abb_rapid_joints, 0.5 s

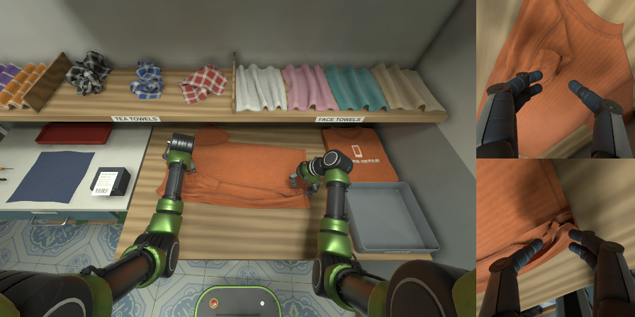R joints 14 10 90 38 -89 108, 542 -270 78, -2 -1 -100, -49 -87 2, 40, tips 0 -29 146, 12 28 147, -12 28 147. L joints -4 17 84 -18 -65 -151, 637 215 104, 0 0 -100, 92 39 0, 40, tips 0 29 145, 12 -28 146, -12 -28 146. Torso joints 706. Base. Head 0 54. Camera 107 0 901, 58 0 -82, 0 -100 0
T_ROB_R: MoveAbsJ [14.1,9.5,90.1,37.5,-88.7,108.3], vmax, fine, tool0;
T_ROB_R: g_MoveTo 39.5;
T_ROB_R: Set_thumb [0.0,-28.6,145.6];
T_ROB_R: Set_index [11.5,28.1,146.6];
T_ROB_R: Set_middle [-11.5,27.9,146.7];
T_ROB_L: MoveAbsJ [-3.8,17.2,83.7,-18.5,-65.2,-150.6], vmax, fine, tool0;
T_ROB_L: g_MoveTo 40.0;
T_ROB_L: Set_thumb [0.0,29.0,145.2];
T_ROB_L: Set_index [11.5,-28.1,146.4];
T_ROB_L: Set_middle [-11.5,-28.1,146.2];
Set_torso [705.6];
Set_base [0.0,0.0,0.0];
Set_head [0.0,54.5];

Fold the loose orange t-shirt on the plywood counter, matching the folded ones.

T_ROB_R: MoveAbsJ [13.7,11.4,86.8,40.1,-93.7,98.3], vmax, fine, tool0;
T_ROB_R: g_MoveTo 40.2;
T_ROB_R: Set_thumb [0.0,-29.6,145.5];
T_ROB_R: Set_index [11.5,28.4,146.7];
T_ROB_R: Set_middle [-11.5,27.7,146.8];
T_ROB_L: g_MoveTo 39.6;
T_ROB_L: Set_thumb [0.0,29.1,145.3];
T_ROB_L: Set_index [11.5,-28.3,146.3];
T_ROB_L: Set_middle [-11.5,-28.1,146.1];
Set_base [0.0,0.1,0.0];
